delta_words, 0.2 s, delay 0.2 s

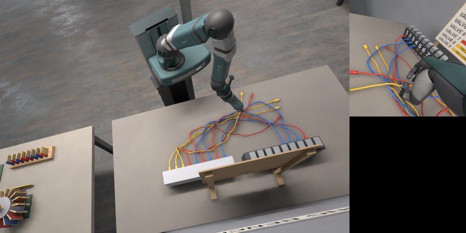R 166 1061 547, 11 97 22, 62 11 -78, 5, tips 18 32 106, 18 62 108, 6 43 74. Base. Camera 2004, -17 89 43, 98 18 0

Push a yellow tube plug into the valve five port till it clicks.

R right 34 down 5 away 64 tipnear 4 ccw 16 tipright 1 open 1t500500500i500499500m500500500
